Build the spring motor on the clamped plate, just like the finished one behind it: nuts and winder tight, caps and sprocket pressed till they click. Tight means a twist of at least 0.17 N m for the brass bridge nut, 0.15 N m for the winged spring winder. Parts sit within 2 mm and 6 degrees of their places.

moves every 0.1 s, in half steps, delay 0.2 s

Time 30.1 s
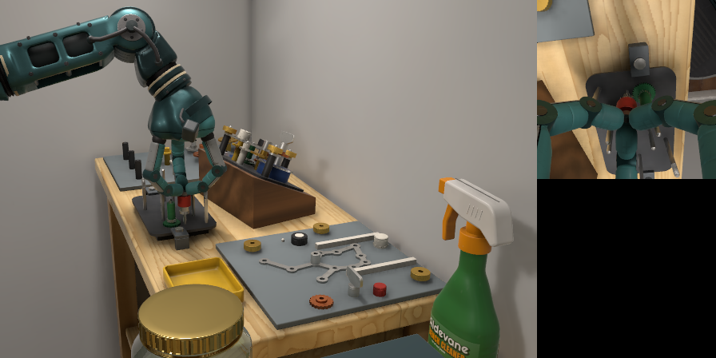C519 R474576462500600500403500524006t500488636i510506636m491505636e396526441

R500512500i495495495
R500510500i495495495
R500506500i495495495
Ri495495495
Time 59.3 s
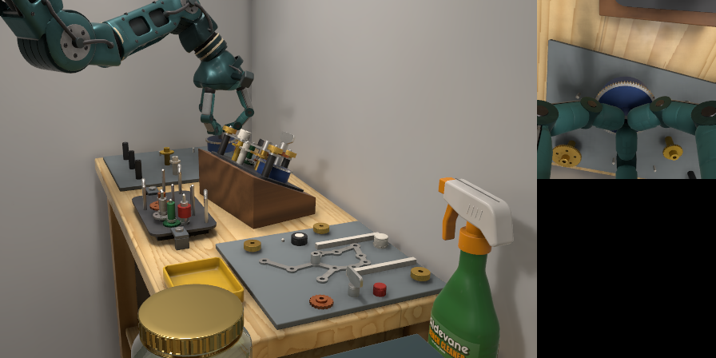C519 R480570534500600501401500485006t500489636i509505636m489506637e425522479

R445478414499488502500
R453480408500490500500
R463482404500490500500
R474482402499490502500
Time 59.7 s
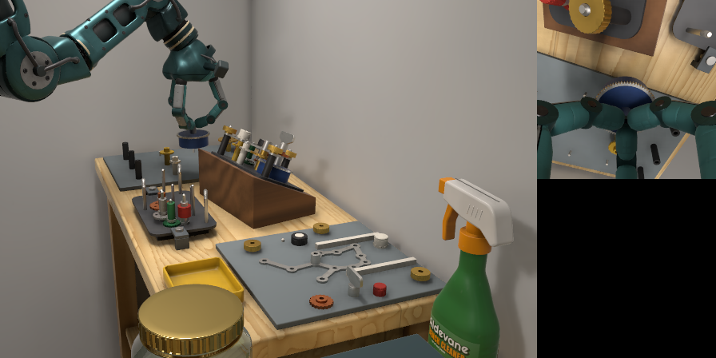C519 R468565518500600501403501477006t500489636i509505636m489506637e416530466

R482480400499488502500
R489484399497488501500
R492492406498490499500
R493512435500494500500
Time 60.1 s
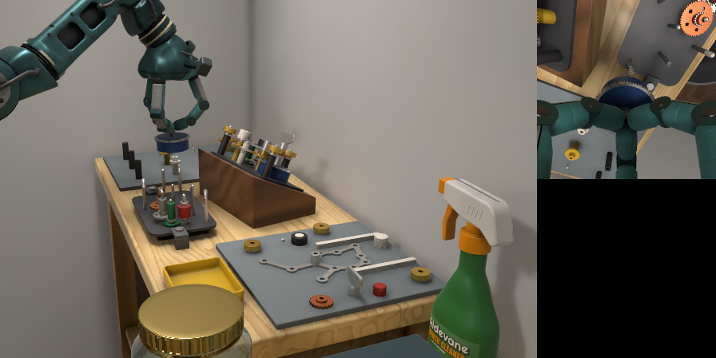C519 R463561497500600501405501469006t500489636i509505636m489506637e407534451

R496526465
R498522487
R501510498497500501500
hold
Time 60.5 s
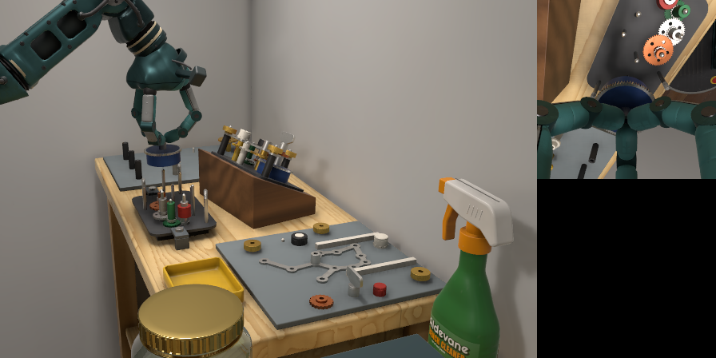C519 R462564485500600501406500466006t500489636i509505636m489506637e399535442

hold
hold
R498502499
R497508501i493495494m510494491
R497512501
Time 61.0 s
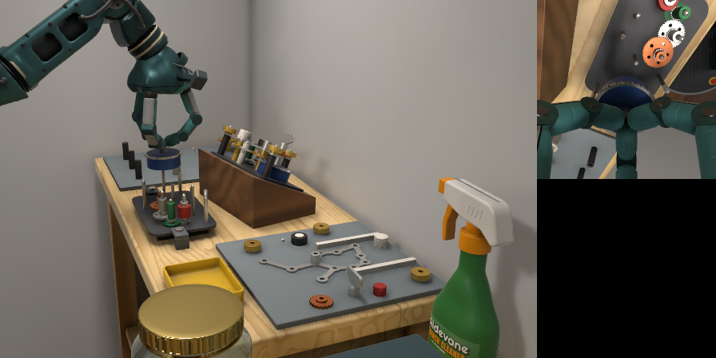C519 R462564485500600500406500466006t500489636i509505636m489506637e399535442

R499510502
R500510500
R500510500
R500512500
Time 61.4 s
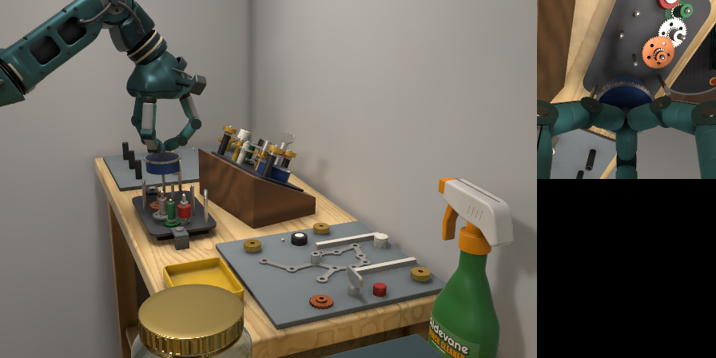C519 R462567485500600500406500466006t500489636i509505636m489506637e398535441

R502512501
R502510501
R500510500
R500512500
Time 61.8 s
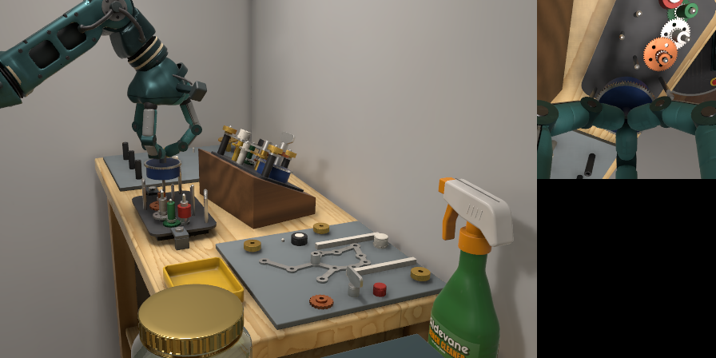C519 R462569485500600500406500466006t500489636i509505636m489506637e397535441

R500512500501500498500
R500510500
R499510502
R499510502
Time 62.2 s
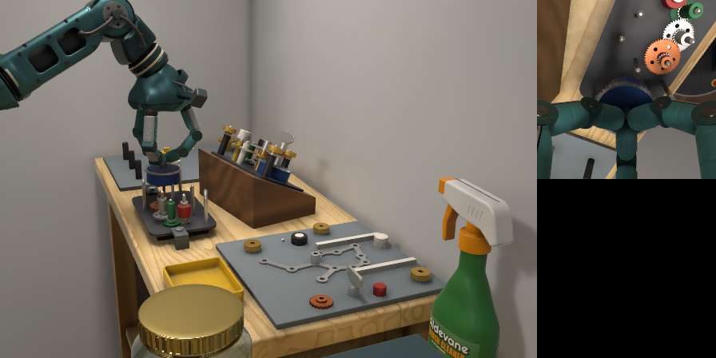C519 R462572485500600500406500466006t500489637i509505636m489506637e396535440

R502512501
R502512501
R501512503
R501512503
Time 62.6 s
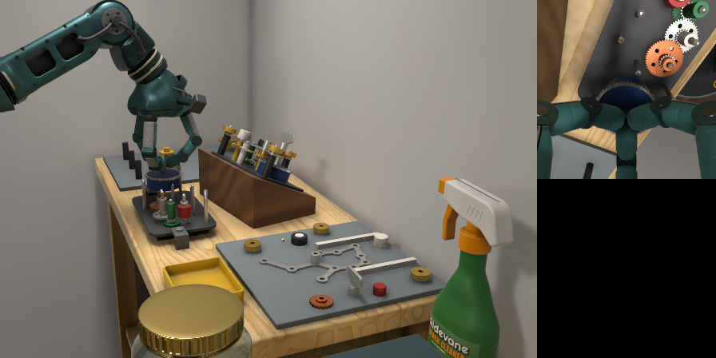C519 R462574485501600500406501466006t500489636i509505636m489506637e395535440

R501512503
R502512501
R501512503
R501512503
